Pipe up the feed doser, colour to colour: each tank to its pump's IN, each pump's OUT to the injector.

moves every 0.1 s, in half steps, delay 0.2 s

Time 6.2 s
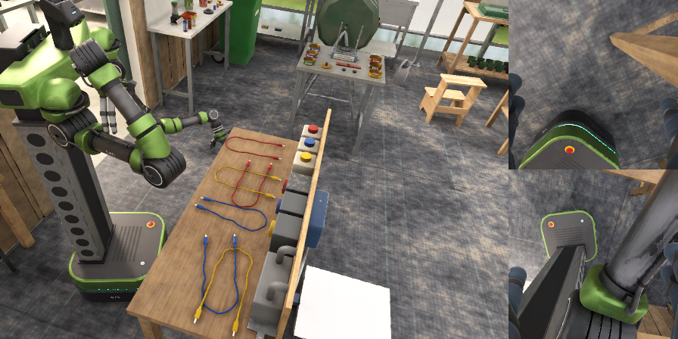C542 R396648474503600500503500400126t500425646i512574647m488574647e439661432 L469813638502600501569499427126t500575645i512426647m488426647e382750606

R497500499 L498498501
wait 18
R498496501 L499496498
R498490501e503494505 L499490498e503492501
R496482502e502484504 L499482498e503482501
R496472500e502474504 L498472501e503470501
R496462500e502466504 L498462501e503460501
R497452499e502456504 L498452501e503452501
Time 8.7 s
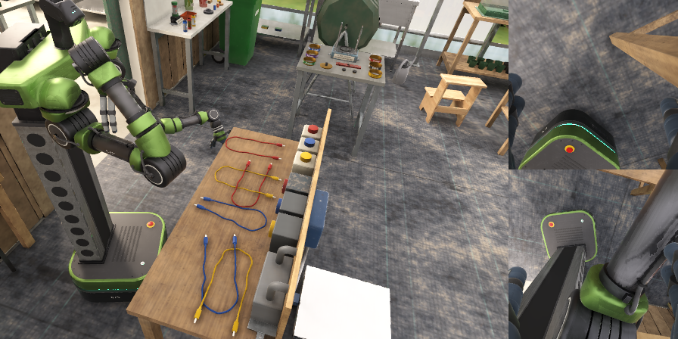C542 R396646474503600500503500400126t500425646i512574647m488574647e439658432 L469812638502600501569499427126t500575645i512426647m488426647e382748606

R497444499e502448504 L498442501e503448501
R497436499e502440504 L498434501e500446500
R497436499e502440504 L498434501e500446500
R497440499e502444504 L499440498e503446501
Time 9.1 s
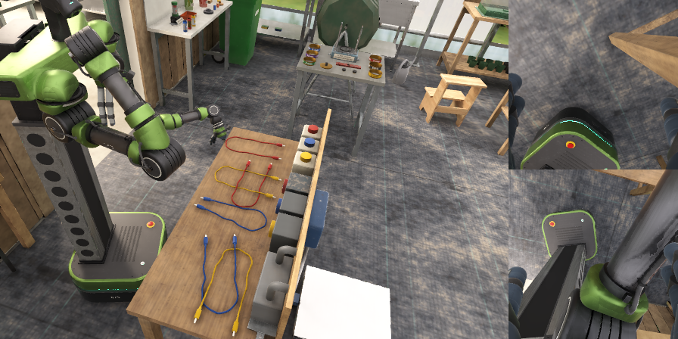C542 R396638474503600500503500400126t500425646i512574647m488574647e439650432 L469803638502600501569499427126t500575645i512426647m488426647e382740606

R497446499e503450505 L499446498e503446501
R498446501e503450505 L499448498e503446501
R498448501e503452505 L498448501e503446501
R496448502e502450504 L498446501e503446501
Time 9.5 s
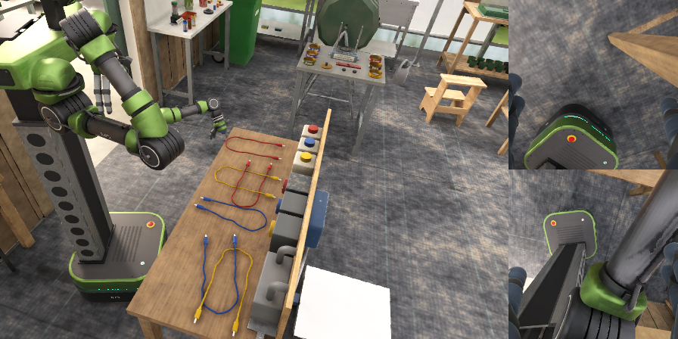C542 R396628474503600500503499400126t500425646i512574647m488574647e439640432 L469793638502600501569499427126t500575645i512426647m488426647e382731606

R496448500e502452504 L498448501e503446501
R496446500e502450504 L498446501e503446501
R497446499e502452504 L498446501e503446501
R497448499e502452504 L498446501e503446501
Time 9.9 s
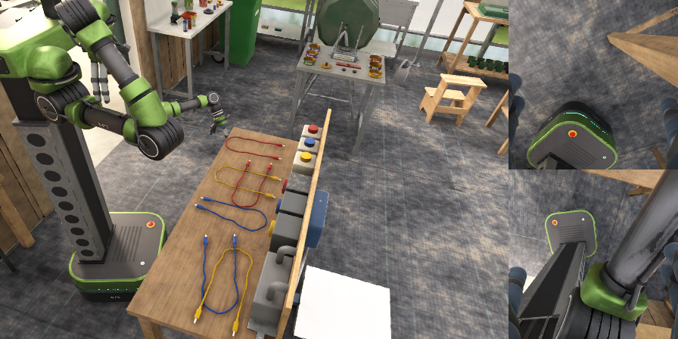C542 R396619474503600500503500400126t500425646i512574647m488574647e439631432 L469785638502600501569499427126t500575645i512426647m488426647e382722606

R497446499e502450504 L499446498e503446501
R497446499e502450504 L499446498e503446501
R497448499e503452505 L497448499e503446501
R496446500e503450505 L498446501e503446501
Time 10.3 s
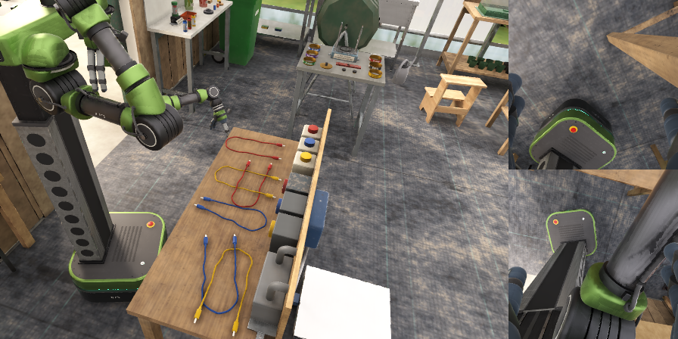C542 R396610474503600500503500400126t500425646i512574647m488574647e439622432 L469776638502600501569499427126t500575645i512426647m488426647e382713606

R496448502e503452505 L498446501e503446501
R496448502e503452505 L498446501e503446501
R497448499e503452505 L500446500e503446501
R497446499e502450504 L499444498e503446501
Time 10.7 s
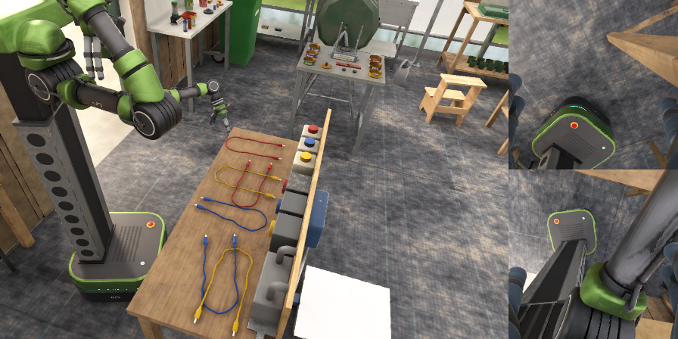C542 R396600474503600500503500400126t500425646i512574647m488574647e439613432 L469766638502600501569499427126t500574646i512426647m488426647e382704606

R497444499e502450504 L499444498e503446501
R497446499e502450504 L497444499t500502499e503446501
R497448499e502452504 L498448501t500501500e503446501
R496448500e503452505 L498448501e503446501
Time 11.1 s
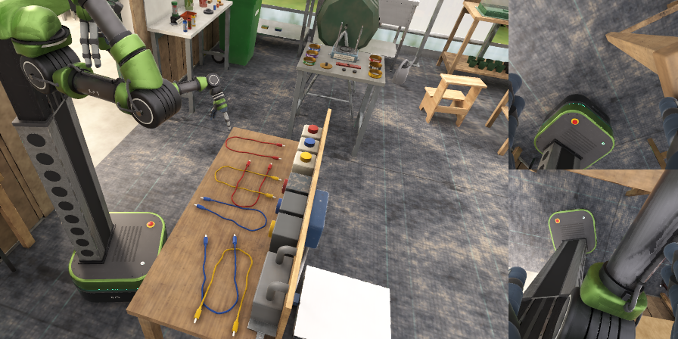C542 R396592474503600500503500400126t500425646i512574647m488574647e439604432 L469758638502600501569499427126t500575646i512426647m488426647e382695606

R496448500e503452505 L498448501e503446501
R496446500e503450505 L497446499e503446501
R497448499e503452505 L497446499e503446501
R497448499e503452505 L497446499e503446501
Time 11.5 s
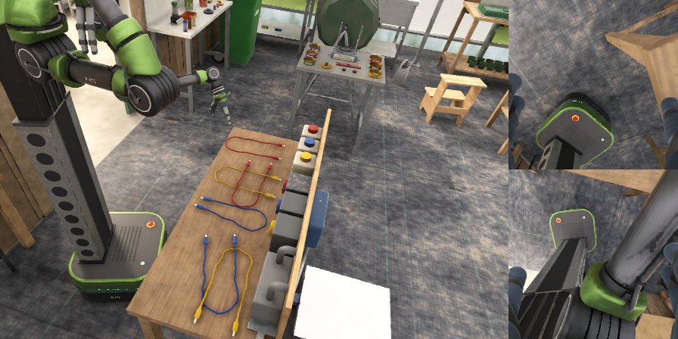C542 R396583474503600500503500400126t500425646i512574647m488574647e439595432 L469749638502600501569499427126t500576646i512426647m488426647e382686606

R497452499e503456505 L498450501e503446501
R496456502e503460505 L498458501e504446503
R496466502e503470505 L498466501e504454503
R496476502 L498476501e503468501
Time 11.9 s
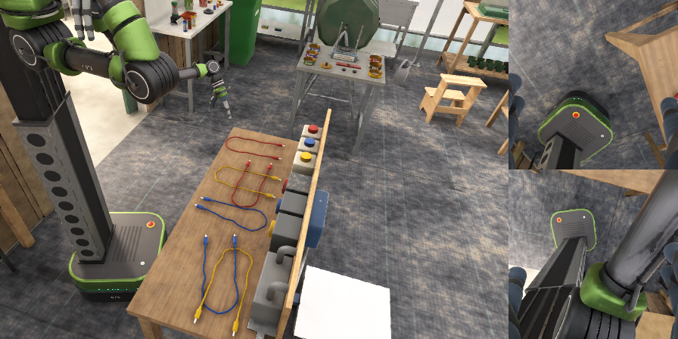C542 R396575474503600500503499400126t500425646i512574647m488574647e439587432 L469741638502600501569499427126t500576646i512426647m488426647e382677606

hold
R497494499
hold
hold
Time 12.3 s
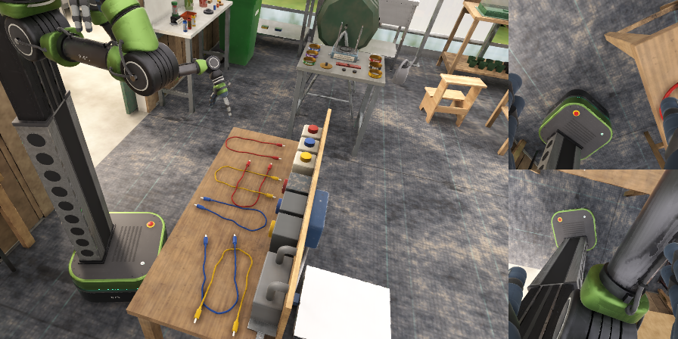C542 R396571474502600500503500400126t500425646i512574647m488574647e439585432 L469737638502600501569499428126t500576646i512426647m488426647e382673606

R518516495509498509500t500508500i500492500m500492500 L490494481500500491500t500491500i500509500m500509500
R540536490521498518500t500512500i500488500m500488500 L483492459500500482500t500488500i500512500m500512500
R566568488537496530500t500511500i500489500m500489500 L470492430503500471500t500490500i500511500m500511500
R579594487548496538500t500510499i500490499m500490499 L462490412505500463500t500490499i500511499m500511499
R579618499555496543500t500511500i500489500m500489500 L451486399509500457500t500490500i500511500m500511500
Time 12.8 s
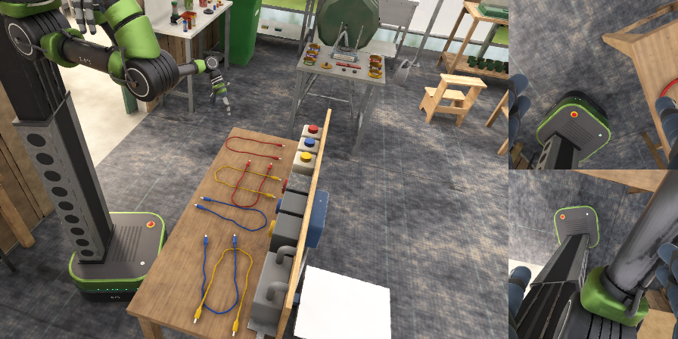C542 R402576473494599509504510401109t500436646i512562647m488562647e438600432 L467736633510599501569494428110t500565646i512437647m488437647e375677602

R568634513560496545500t500511500i500489500m500489500 L447480401512500455500t500490500i500511500m500511500
R551640536566498547500t500512500i500488500m500488500 L448478419512500459500t500489500i500512500m500512500
R536640555569502545500t500511497i500489496m500489496 L456478442511498469500t500490500i500512496m500512496
R524632575571506544500t500511492i500489491m500489491 L471484468506498481500t500490495i500512491m500512491
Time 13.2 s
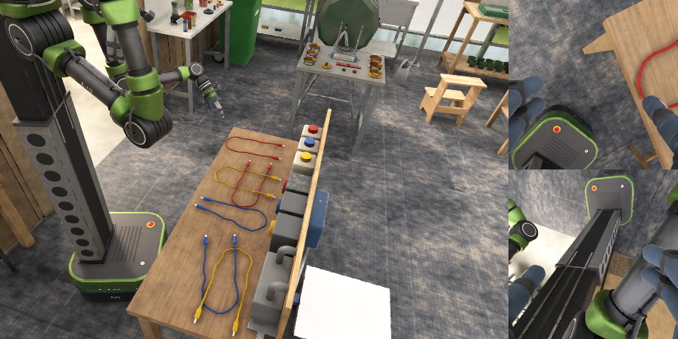C542 R413594474471588537501539408087t500447646i512551647m488551647e423643441 L461734618531595506566483427088t500554646i512449647m488449647e352681588

R516624589571512544500t500513486i500487485m500487485 L486492487t500489490i500513485m500513485
R508612600569516545500t500512487i500488488m500488488 Lt500487485i500511488m500511488
R502602606567522546500t500511492i500489493m500489493 Lt500488488i500510493m500510493
R499592609563530546500t500510496i500491497m500491497 Lt500489493i500509498m500509498
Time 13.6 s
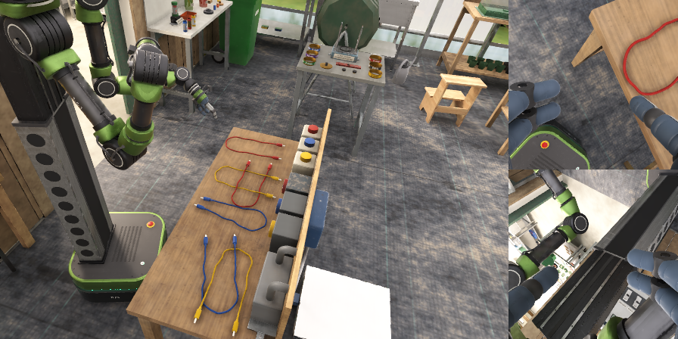C542 R417618489452550572480574435049t500466633i512532633m488532633e393672460 L457732613541591510565479427052t500537637i512468633m488468633e344681584

R500584611559538548500t500505497i500497498m500497498 Lt500491497i500506499m500506499
R503578607551544550500t500503499i500497499m500497499 Lt500498498i500504499m500504499
R507578603543550552500t500506498i500496499m500496499 Lt500492496i500508497m500508497
R511584594534556555500t500513494i500490497m500490497 Lt500498499i500502499m500502499
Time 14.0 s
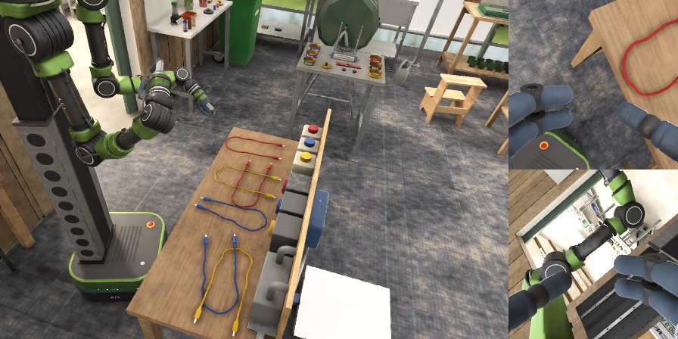C542 R418630506457512589453582466034t500474629i512525630m488525630e358681476 L457732613541591510565479427033t500526630i512476631m488476631e344681584

R517592584524560558500t500501500i500499500m500499500 Lt500493498i500504499m500504499
R518604568510562558500t500496503i500502502m500502502 Lt500501502i500497501m500497501
R517614552498562560500i500504502m500504502
R511626533485562558500 Lt500503502
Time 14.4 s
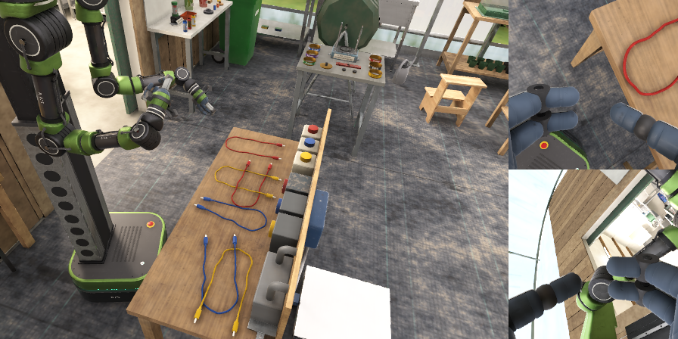C542 R421643522488484598424565501023t500480627i512520629m488520629e327676481 L457732613541591510565479427024t500521627i512481629m488481629e344681584

R504636516476560558500 Li500498501m500498501
R495642496467556556500
R489640479462552552500
R488610473467540540500
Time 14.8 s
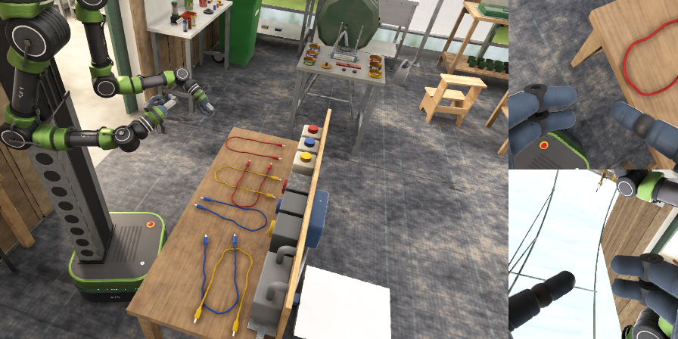C542 R424668528530498595411535529030t500476630i512523631m488523631e306666473 L457732613541591510565479427030t500524629i512477630m488477630e344681584

R490574476476528527500
R492546481482516517500
R492534486486512512500
R492530486488510511500
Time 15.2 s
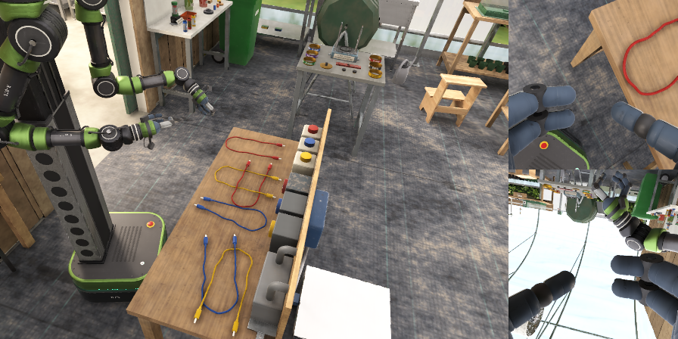C542 R423684524546520587412524541030t500476630i512523631m488523631e299661463 L457732613541591510565479427030t500524629i512477631m488477631e344681584

R491528487490510510500
R491528487490510510500
R492524486489510508500
R494526485489510508500
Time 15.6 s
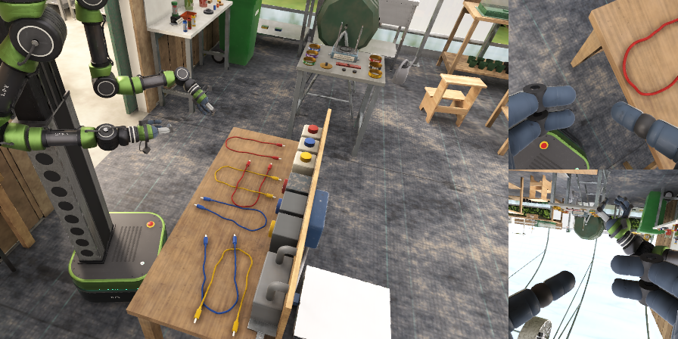C542 R421689522549529582413521544030t500476630i512523631m488523631e298659460 L457732613541591510565479427030t500524629i512477631m488477631e344681584

R485548467478516518500
R472580443464526530500
R455598415449534541500
R445600398441536543500
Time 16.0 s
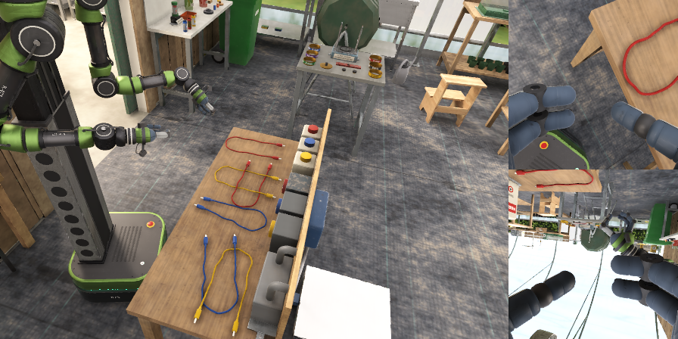C542 R420695518553538576415520549030t500476630i512523631m488523631e297656453 L457732613541591510565479427030t500524629i512477631m488477631e344681584

R440586383438538542500
R435570374438538540500
R431552371437538538500
R428536373436538537500
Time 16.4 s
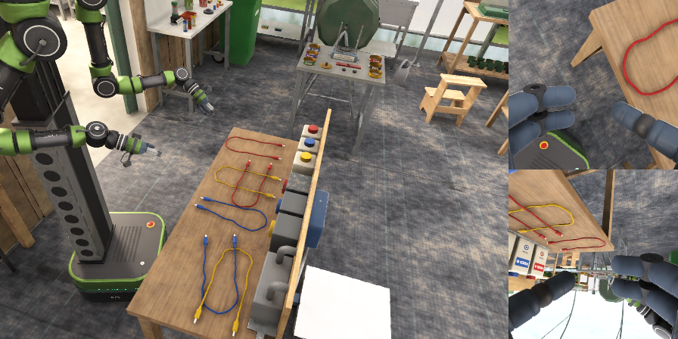C542 R412712501552571547422517560030t500476630i512523631m488523631e300651437 L457732613541591510565479427030t500524629i512477631m488477631e344681584

R434518390444534532500
R445506409454528524500
R462498441470518516500
R480496470482510509500
